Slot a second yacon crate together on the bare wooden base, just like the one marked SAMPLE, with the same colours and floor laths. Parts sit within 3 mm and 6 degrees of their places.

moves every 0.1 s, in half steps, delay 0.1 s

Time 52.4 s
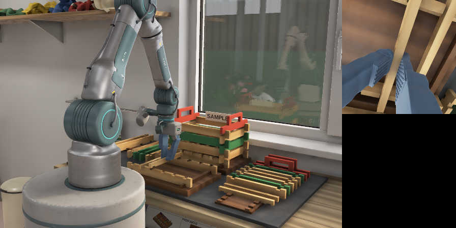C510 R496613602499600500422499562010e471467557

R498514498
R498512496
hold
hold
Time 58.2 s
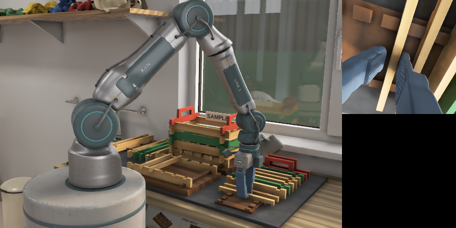C510 R564625547500600501562499578021e514481531

hold
R496500500500500500479
hold
hold
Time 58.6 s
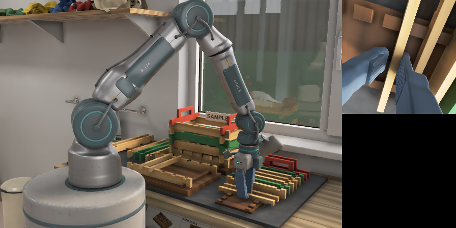C510 R564625547500600501562499578011e514481531

hold
hold
hold
R496480500
R494458502
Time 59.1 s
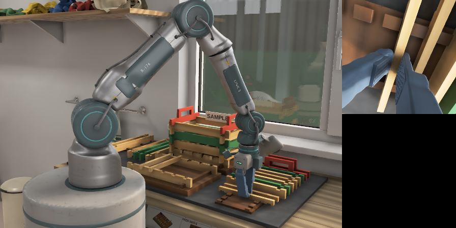C510 R564624547500600501562499578010e513480531

R486442507500492500500
R475442515498480500500
R465444522498472500500
R457446526500466502500
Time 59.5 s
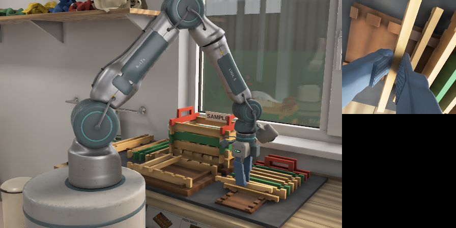C510 R560613550500600501552499585010e504473531

R451452530500464502500
R448456532500462502500
R446462536500462500500
R446468536500462500500
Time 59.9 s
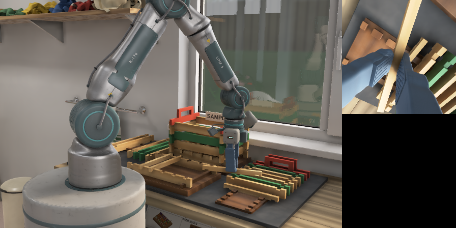C510 R550604556500600500528500596010e493466531

R446474536500462502500
R446478538502462502500
R448480538502460502500
R446484538500460502500
